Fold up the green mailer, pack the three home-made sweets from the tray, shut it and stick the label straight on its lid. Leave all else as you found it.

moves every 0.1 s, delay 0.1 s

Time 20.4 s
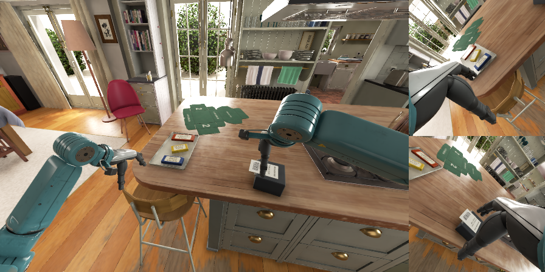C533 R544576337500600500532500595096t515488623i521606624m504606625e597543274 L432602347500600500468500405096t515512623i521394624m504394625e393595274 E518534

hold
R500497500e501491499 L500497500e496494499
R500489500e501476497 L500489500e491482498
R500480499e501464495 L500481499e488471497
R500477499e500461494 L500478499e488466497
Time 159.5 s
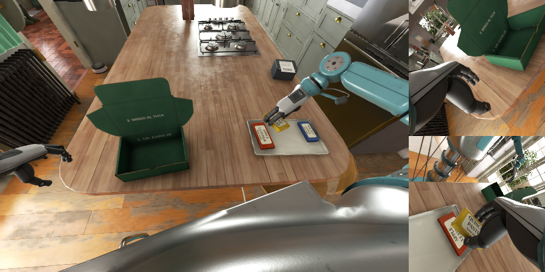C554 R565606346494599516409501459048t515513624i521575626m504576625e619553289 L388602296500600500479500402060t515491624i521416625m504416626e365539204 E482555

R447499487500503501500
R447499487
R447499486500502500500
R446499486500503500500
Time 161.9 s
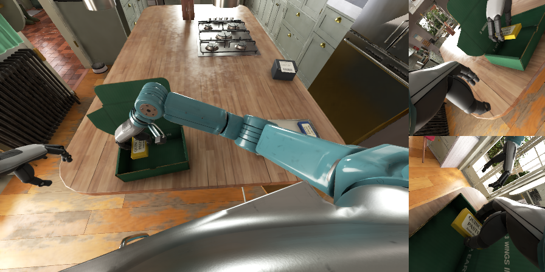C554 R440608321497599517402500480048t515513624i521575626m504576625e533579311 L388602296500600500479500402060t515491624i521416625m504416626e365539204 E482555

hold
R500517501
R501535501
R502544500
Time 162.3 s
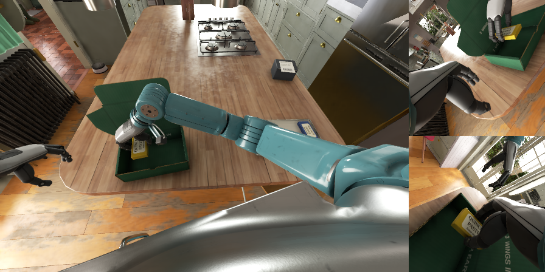C554 R440613321496599517402500480048t515513624i521575626m504576625e534582309 L388602296500600500479500402060t515491624i521416625m504416626e365539204 E482555

R501541500
R500531500
R500519500
R500513500
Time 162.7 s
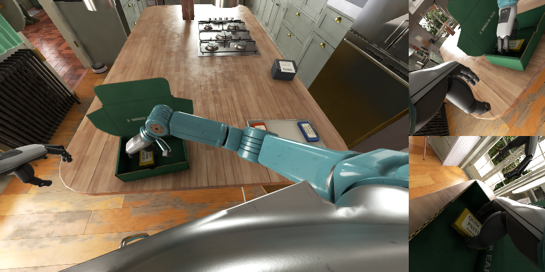C554 R441627321496599517402500480048t515512624i521575626m504576625e535586306 L388602296500600500479500402060t515491624i521416625m504416626e365539204 E482555

R500512500
R500507500
hold
hold
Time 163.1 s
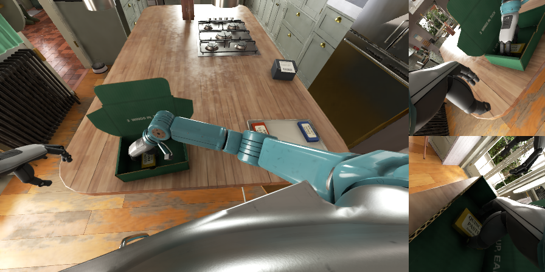C554 R441632321496599517402500480048t515513624i521575626m504576625e535587305 L388602296500600500479500402060t515491624i521416625m504416626e365539204 E482555

R500500500t500509499i499494499m500497500
Rt500503500i500498500m500499500
Rt500499500i500501500m500501500
Rt500499500i500501500m500502500
Rt500498500i500502500m500502500
Rt500498500i500503500m500503500
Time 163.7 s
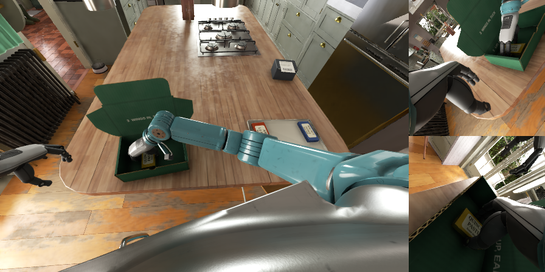C554 R440632321496599517402500480052t515510624i521576626m504577625e535587305 L388602296500600500479500402060t515491624i521416625m504416626e365539204 E482555

Rt500495500i500507500m500506500
Rt500497500i500507500m500506500
Rt500501500
hold
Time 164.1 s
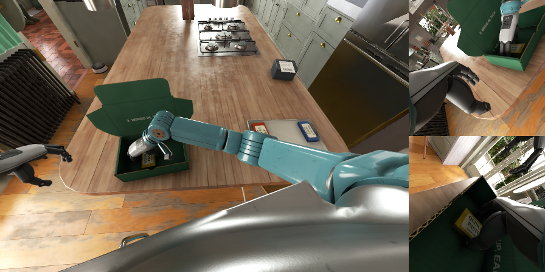C554 R441632321496599517402500480061t515508624i521584626m504584625e535587305 L388602296500600500479500402060t515491624i521416625m504416626e365539204 E482555

R500499500
R500493500
R500485500
R500473500
R500462500
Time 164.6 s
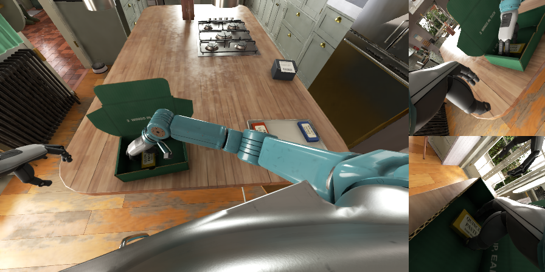C554 R440628321496599517402500480060t515509624i521584626m504584625e535586306 L388602296500600500479500402060t515491624i521416625m504416626e365539204 E482555

R500456500
R504458501t500499500i500501500m500501500
R523473504500501499500
R543488508
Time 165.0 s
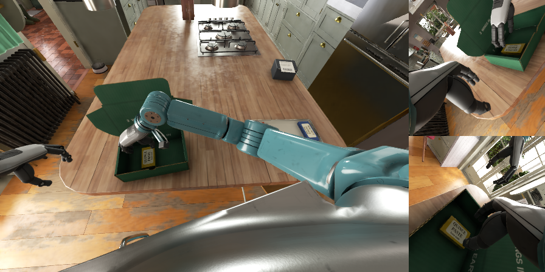C554 R442610322496598517402499480060t515509624i521584626m504584625e537581311 L388602296500600500479500402060t515491624i521416625m504416626e366539204 E482555

R555497510500501500500
R557497510500501500500
R556497509500502500500
R555497509
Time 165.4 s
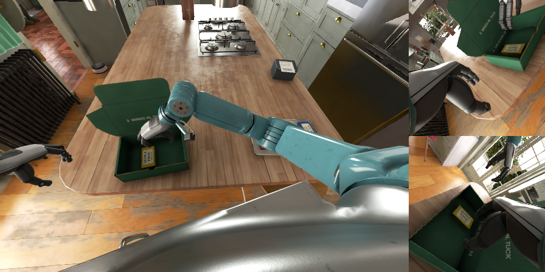C554 R464608325496598517402500482061t515509624i521585626m504585625e558583312 L388602296500600500479500402060t515491624i521416625m504416626e365539204 E482555

R556498510499501499500
R556498510499501499500
R556497510
R555497510500501500500
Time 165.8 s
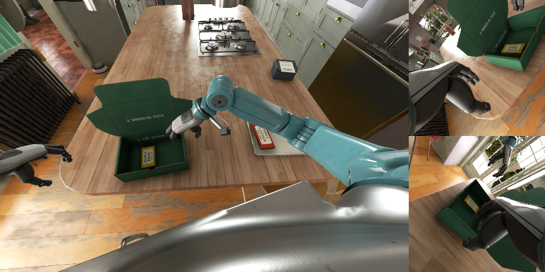C554 R488607329497598517401500484061t515509624i521585626m504585625e580580308 L388602296500600500479500402060t515491624i521416625m504416626e365539204 E482555

R555497510500502500500
R556498510
R556498510
R555499511500501499500
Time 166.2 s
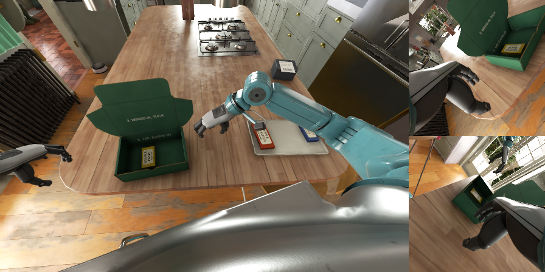C554 R511606333497598517401499485061t515509624i521585626m504585625e601572300 L388602296500600500479500402060t515491624i521416625m504416626e365539204 E482555

R555500511500502499500
R555500511
R556500511499501500500
R556500511499502500500
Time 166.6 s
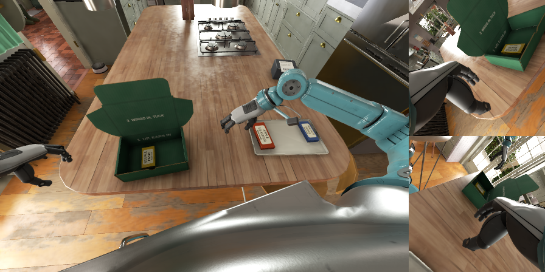C554 R531605337498598518401500487061t515509624i521585626m504585625e613562293 L388602296500600500479500402060t515491624i521416625m504416626e365539204 E482555

R555500511
R555500511
R555500511500501499500
R555499511
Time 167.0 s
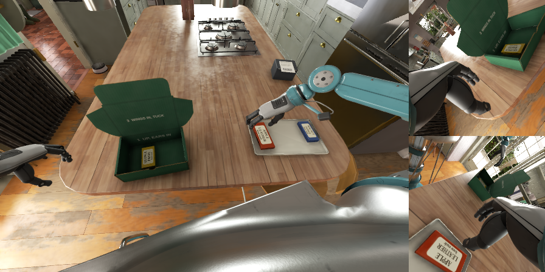C554 R558605342498599517401500489061t515509624i521585626m504585625e624540284 L388602296500600500479500402060t515491624i521416625m504416626e365539204 E482555

R555499511500501500500
R556500511500502500500
R556500510
R555500510500501500500
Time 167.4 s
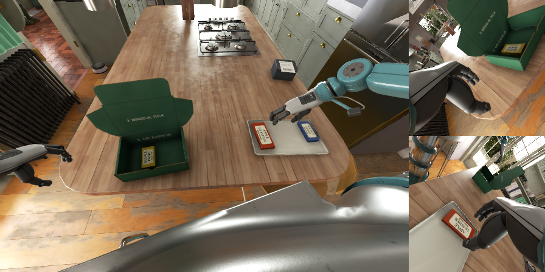C554 R581605346498599517400500492061t515509624i521585626m504585625e624528282 L388602296500600500479500402060t515491624i521416625m504416626e365539204 E482555

R555500511500501500500
R555501511500501499500
R555503511500501499500
R551509510500501499500
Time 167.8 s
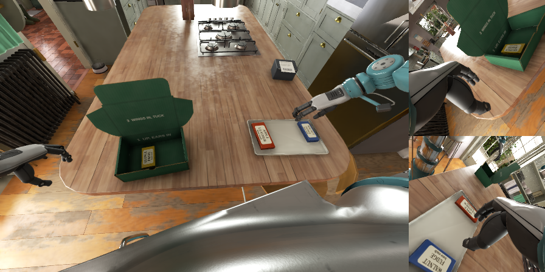C554 R604605351498598517400499493061t515509624i521585626m504585625e624535283 L388602296500600500479500402060t515491624i521416625m504416626e365539204 E482555

R535527506500502499500
R517542503
R504533501
R500514501
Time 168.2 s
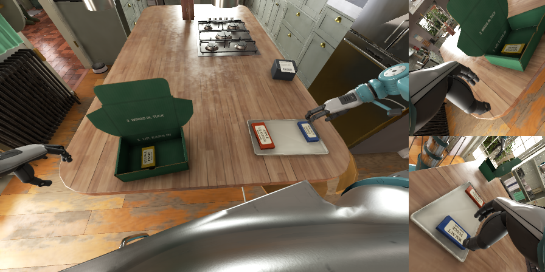C554 R617617353498598517400499495061t515508624i521585626m504585625e621550286 L388602296500600500479500402060t515491624i521416625m504416626e365539204 E482555

hold
hold
hold
R499515500t500501500
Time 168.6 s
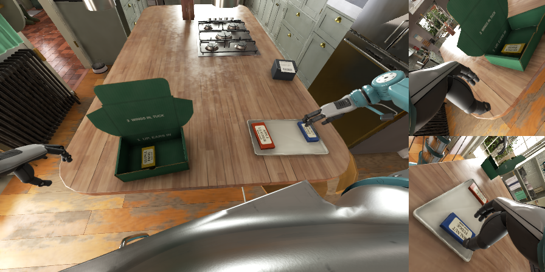C554 R617618353499598517400500495061t515508624i521585626m504585625e621550286 L388602296500600500479500402060t515491624i521416625m504416626e365539204 E482555

R498528499t500506500i500497500m500498500
R498528499t500502500i500499500
R500519500t500502500i500499500
R500514500t500499500i500499500
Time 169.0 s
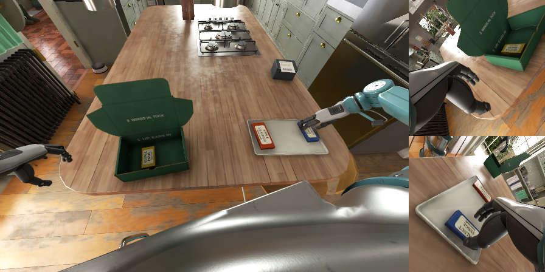C554 R617626353499598517400500495057t515512624i521583626m504583625e619555288 L388602296500600500479500402060t515491624i521416625m504416626e365539204 E482555

R500513500
R500508500
R500503500
hold
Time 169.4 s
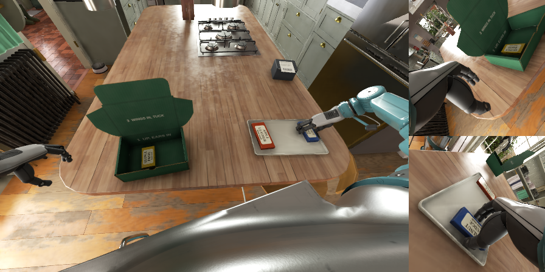C554 R616632353499598517400500495057t515511624i521582626m504583625e617559289 L388602296500600500479500402060t515491624i521416625m504416626e365539204 E482555

Rt500505500i500495500m500495500
hold
Ri500495500m500495500
Rt500504500i500495500m500495500
Rt500504500i500494500m500495500
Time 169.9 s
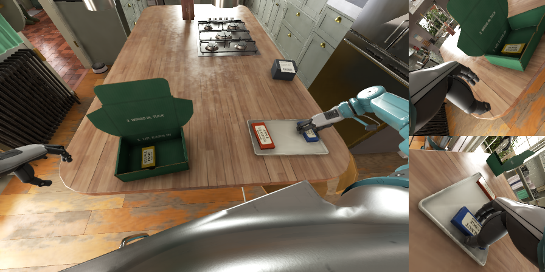C554 R617632353499598517400500495047t515515625i521578626m504578625e617559289 L388602296500600500479500402060t515491624i521416625m504416626e365539204 E482555

Rt500499500i500494500m500495500
Rt500503500i500498500m500500499
Rt500508499i500497499m500500499
Rt501513498i500495498m500499499
